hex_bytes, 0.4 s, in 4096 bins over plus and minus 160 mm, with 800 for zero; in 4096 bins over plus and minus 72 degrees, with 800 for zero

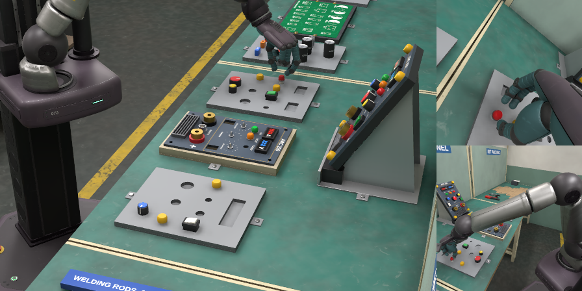R 172 812 1770, 0 100 0, 89 0 -45, 25, tips 15 27 124, 24 66 125, 6 67 125, -10 40 66, -21 39 59. Base. Camera 870, 0 51 86, 100 0 0

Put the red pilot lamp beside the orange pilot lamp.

7FB80C8E5800800800C9A80B8367F38007E68008007D97F48008008007FA7FC7F2800800800
